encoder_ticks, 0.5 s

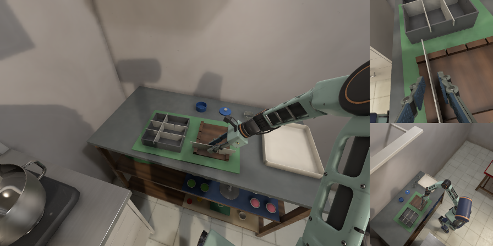R joints -3 43 19 106 39 40 56, 431 307 64, -19 56 -80, 95 32 0, 31. Torso joints 346. Base. Head 33 46. Camera -13 179 684, 58 38 -72, 55 -84 0
2009,2539,2260,3259,2494,2502,2688,31,346,0,0,2048,2427,2569

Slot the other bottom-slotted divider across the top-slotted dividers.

2009,2539,2260,3260,2494,2502,2688,0,346,0,0,2048,2425,2568
